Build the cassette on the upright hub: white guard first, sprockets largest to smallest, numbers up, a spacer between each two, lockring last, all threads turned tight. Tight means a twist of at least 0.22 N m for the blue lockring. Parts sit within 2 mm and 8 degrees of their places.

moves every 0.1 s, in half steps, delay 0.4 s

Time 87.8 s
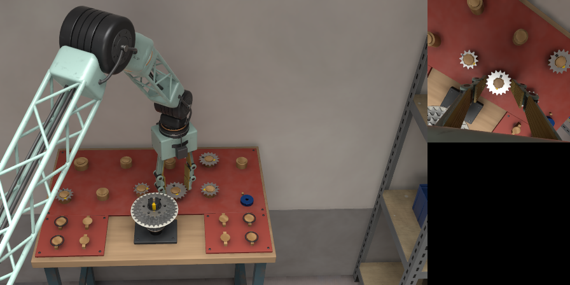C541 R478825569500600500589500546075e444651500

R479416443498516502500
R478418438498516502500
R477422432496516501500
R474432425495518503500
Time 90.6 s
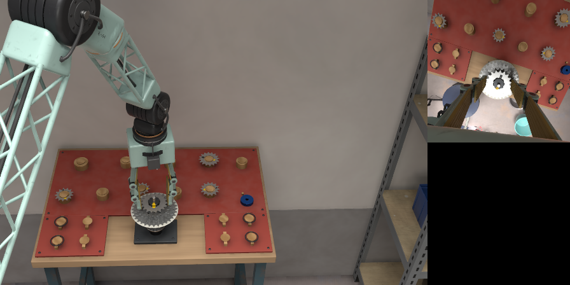C541 R464799531500600500598500521075e434617472

hold
hold
R500502500500500500515
hold
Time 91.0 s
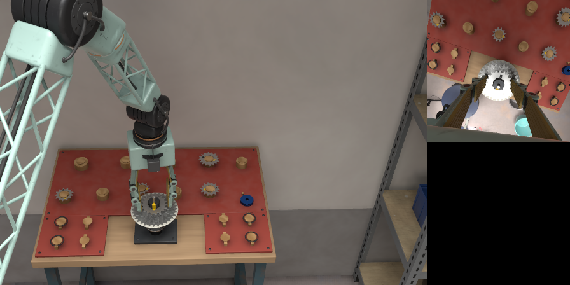C541 R464801531500600500598500521075e434618473

hold
hold
R500498500
R500488500
R498474500500500500467
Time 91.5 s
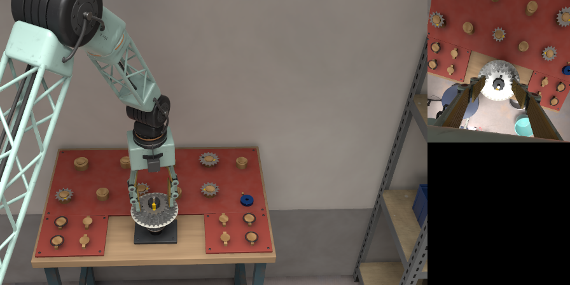C541 R464802531500600500598500521089e434619473

R492456500
R484446501
R463452503
R442470505
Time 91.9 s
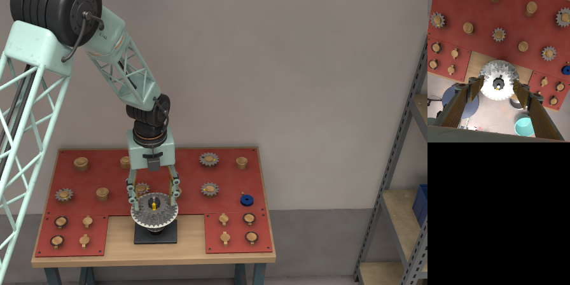C541 R464800531500600500598500521090e434618473

R421496506
R409514508498498502500
R404528509
R405536507500498502500
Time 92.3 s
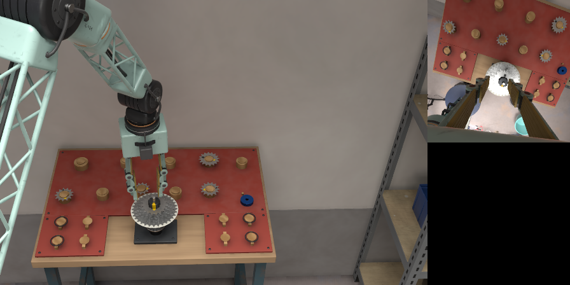C541 R458790532500600501598500521057e429612467

R407540508
R407542506
R409544506501498504500
R409546508
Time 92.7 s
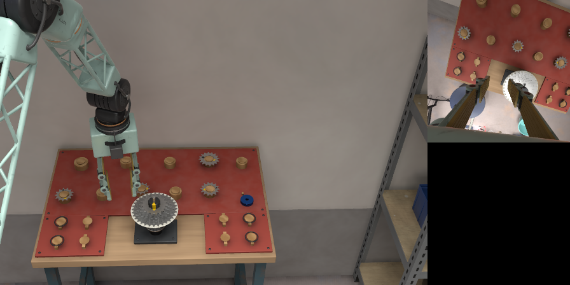C541 R438793533501600499598499522057e418611470

R409546506502498502500
R409546506
R417546508
R427550506499498504500
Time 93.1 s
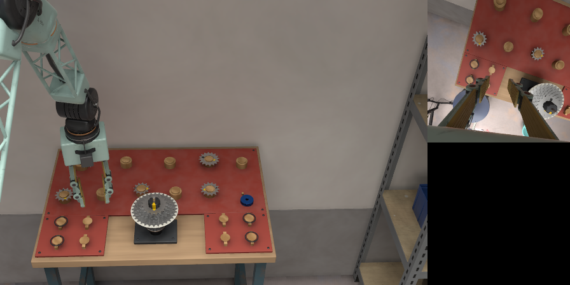C541 R418803535501600500597499523057e407614478

R444550503
R463544503
R484534501
R496526499
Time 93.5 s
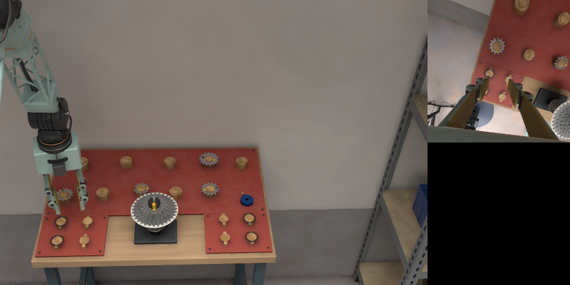C541 R399813537502600500597498524057e395620486

R500512500
hold
R500500500
hold
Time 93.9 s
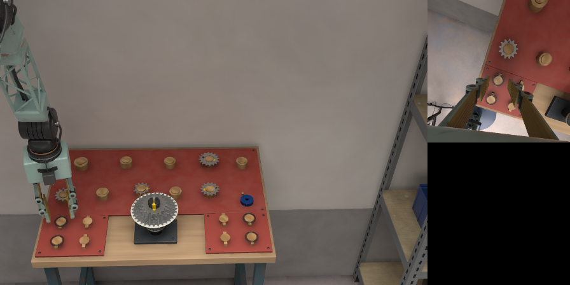C541 R392822537501600499597499524057e390627494

hold
R500506500
R498514500
R498518500
